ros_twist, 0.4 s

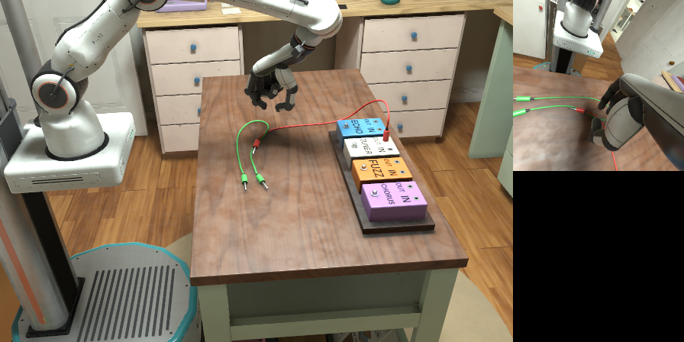R 588 15 969, 0 -8 -100, -85 53 -4, 11, tips 24 43 155, 25 90 157, 9 61 105, -14 57 94, -30 55 84. Camera 492 -1195 1605, 3 82 -57, 100 -6 -3

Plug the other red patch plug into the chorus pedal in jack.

twist: {linear: {x: -0.055, y: 0.042, z: -0.115}, angular: {x: -0.60, y: 0.38, z: 0.35}}
gripper: {position: 0.012}
thumb: {thumb_x: 0.000, thumb_y: 0.000, thumb_z: 0.000}
index: {index_x: 0.000, index_y: 0.000, index_z: 0.000}
middle: {middle_x: 0.000, middle_y: 0.000, middle_z: 0.000}
ring: {ring_x: 0.000, ring_y: 0.000, ring_z: 0.000}
little: {little_x: 0.000, little_y: 0.000, little_z: 0.000}
